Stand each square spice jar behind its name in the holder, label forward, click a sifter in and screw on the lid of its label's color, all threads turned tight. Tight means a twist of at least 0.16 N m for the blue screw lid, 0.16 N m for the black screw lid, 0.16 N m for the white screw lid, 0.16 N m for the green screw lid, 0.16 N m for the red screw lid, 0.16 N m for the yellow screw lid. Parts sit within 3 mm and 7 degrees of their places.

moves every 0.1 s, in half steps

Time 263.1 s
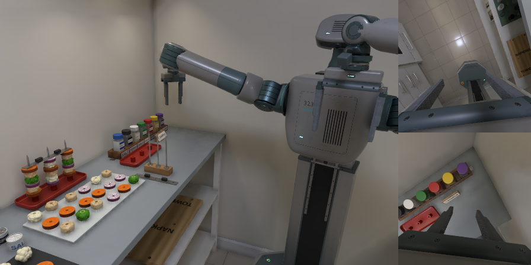C519 R465591635500600500587500549070e474520552 L599562430500600500420500559128e655512369

done
